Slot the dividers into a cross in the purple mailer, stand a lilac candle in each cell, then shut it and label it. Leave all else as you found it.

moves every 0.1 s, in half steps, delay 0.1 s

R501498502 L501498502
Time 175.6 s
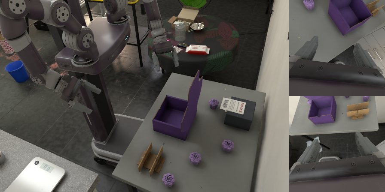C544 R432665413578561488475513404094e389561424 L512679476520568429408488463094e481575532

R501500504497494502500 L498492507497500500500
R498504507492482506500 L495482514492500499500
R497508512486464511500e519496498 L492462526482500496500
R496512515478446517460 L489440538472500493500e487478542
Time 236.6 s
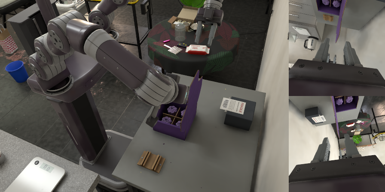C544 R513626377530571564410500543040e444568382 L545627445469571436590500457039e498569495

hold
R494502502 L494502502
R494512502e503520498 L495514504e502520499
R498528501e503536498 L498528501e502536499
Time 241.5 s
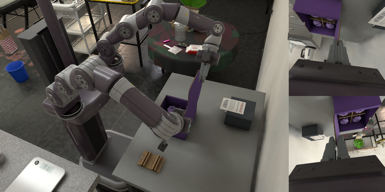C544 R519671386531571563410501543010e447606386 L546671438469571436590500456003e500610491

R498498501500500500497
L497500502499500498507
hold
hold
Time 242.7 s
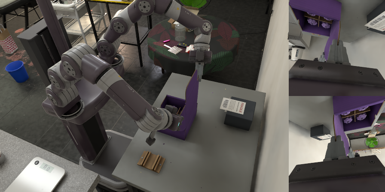C544 R515671388547571552422505562002e438596392 L542671440487572431597495477002e490598495

R482502519495536496500 L474500505502466493500
R483502520495536496500 L472502503501466494500
R483502520496534495500 L474502502499466496500
R486502521496534495500 L474504499499468496500
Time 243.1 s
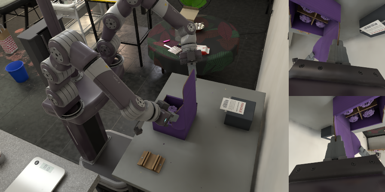C544 R511672391561571535442510581002e430588400 L538672441509572431599490503002e478590496

R487504522498534494500 L474504499499468496500
R488504524499534496500 L474504499498468497500
R488504524499532496500 L475504496498468497500
R490504523499530496500 L475504496498468497500
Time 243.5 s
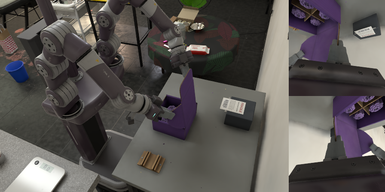C544 R508673394571569516467513593002e423585408 L533673441529570434595487529002e468586496

R491504522502530496500 L476506495496468498500
R491504522502526496500 L478506494496472498507
R493504520502522496500e484508522 L478506494497474500500e482506499
R496504518503520498500 L481506494497476500500
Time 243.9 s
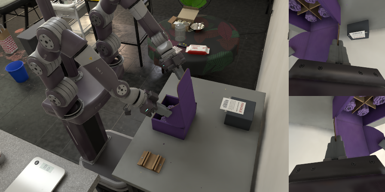C544 R506674398575566500490512599002e417586414 L529674441546566441584488552003e459586496

R498504517502518499500e494506515 L484508492497478500500e484504499
R499504516502514499500 L484508492497480500500
R499504516503514498500 L487508492498482501500
R500504517503514498500e500502510 L487508492498484501500e478518501
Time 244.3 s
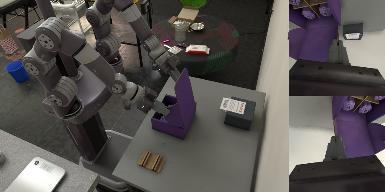C544 R505675400576564489505511599002e415588417 L526675440557564448573489567003e454587495

R502502519503516498500e512494509 L487508492497484502500e486512498
R503504520505518496500e518492511 L487508490497482502500e494502489
R504504522508520497500 L487508490495480504500
R504506525509524496500 L486508488494478502500
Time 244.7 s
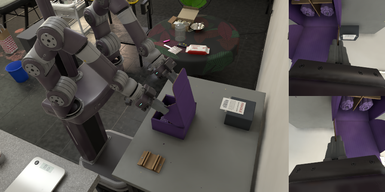C544 R504676402576562479520508598002e416587420 L524676439564562455562492578003e451589495

R505506526509526496500 L484510489492474503500
R505508526511526494507 L486510488491474504500
R504510525510524493500e514504509 L484514489490476503500e508498464
R498518524508518491500 L482520493490482500500
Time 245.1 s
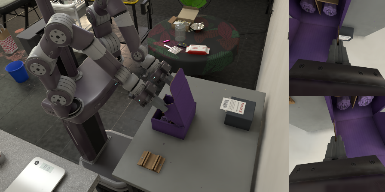C544 R504677405572560466542501591003e421587423 L521677437571560464545499589003e452588490

R492526523504510489500 L479528498492490496500
R487536520500500490500 L478538504495500494500
R486542518496494491500e534524512 L480542507497506490500e502516489
R488544514492490493500 L485542506500508490500e512536476
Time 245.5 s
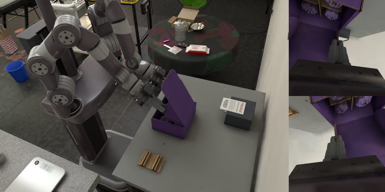C544 R501682409573555459552495585003e424591427 L517682438577555467536505593003e453591484

R491542512491486494500 L489542506502510489500e517532470
R493534508492488496500e528528504 L492532503503510490500e518528474
R496524505493490498500e524510502 L496522501504508492500e511522484
R500514507
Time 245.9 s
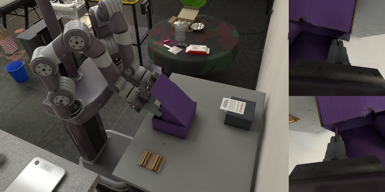C544 R498690410578548460547497588003e430597429 L514690440580548463541502591003e455598479

L499504496
R504502505
hold
L499500496503502500513
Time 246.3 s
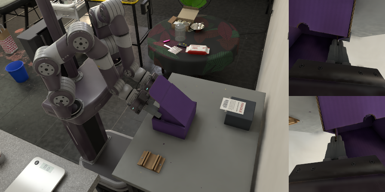C544 R497691410579546460546498589003e432599429 L514692440580547462542501591003e456599478

hold
L500498497
hold
hold
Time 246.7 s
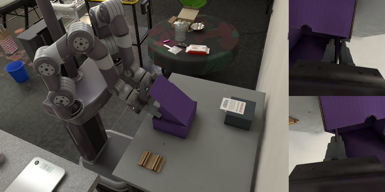C544 R498692410579547461545498589002e432599429 L514692440580548462543500590016e456599478

L502494499
L497492500
R502502503500498500500 L488488504
L479484508e489486506
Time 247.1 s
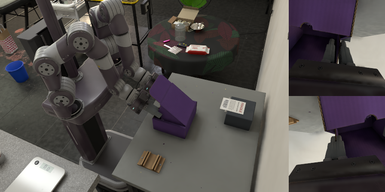C544 R498692410579547461545499589002e432599429 L513691440580548462543500590016e455598479

R500500503 L468478514499504498500e483480508
Re494500499 L463474518499508496500e483476510
Re488504497 L468474517499516488500e493486510
L476476511498528481518e504500515
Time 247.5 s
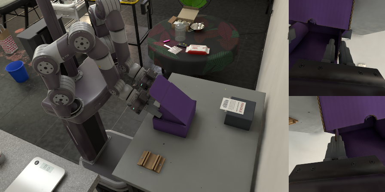C544 R498692410580547462544498590002e433599429 L507687443579546459546499589016e452594481

Re496500498 L486478505499536476500e529508508
L494480502497542472500e549518508
Re510498503 L493476498496546471500e535514506
L490470497494544469500e549520538
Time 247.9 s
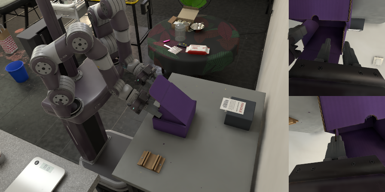C544 R498692410580547462544499590002e431599429 L504682444572531438567489573034e457595483

L490456497493546468500
L488446497494546465500
L487428492495548464500
L487416490497550462500
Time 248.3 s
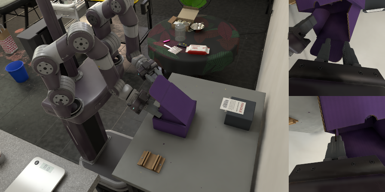C544 R498692410580547461544499590002e432599429 L502672443553514416583473548034e464597493

R500500500 L493414490500552463500
R500500500498500501507 L498426494502554463500
L508452501504556465500
L520480510505558466500
